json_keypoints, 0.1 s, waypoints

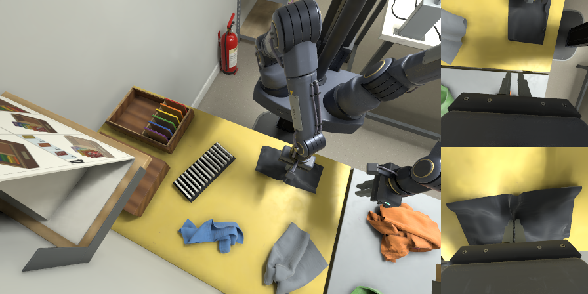R 396 31 15, 0 0 -100, 0 -100 0, 2. L 425 243 132, 0 -18 -98, -100 1 0, 14. Base. Camera 740 -70 801, -36 -21 -91, -43 90 -4
{"right": {"points": [395.1, 31.5, 134.7, 395.6, 42.4, 14.7, 395.6, 20.2, 14.7]}, "left": {"points": [425.3, 264.6, 250.3, 408.3, 243.3, 132.2, 442.3, 243.1, 132.2]}, "base": [0.0, 0.0, 0.000]}

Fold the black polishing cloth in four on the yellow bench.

{"right": {"points": [395.5, 31.4, 134.5, 395.6, 48.4, 14.5, 395.6, 14.1, 14.6]}, "left": {"points": [425.5, 264.1, 250.3, 408.5, 242.9, 132.2, 442.5, 242.7, 132.2]}, "base": [0.1, 0.8, 0.000]}
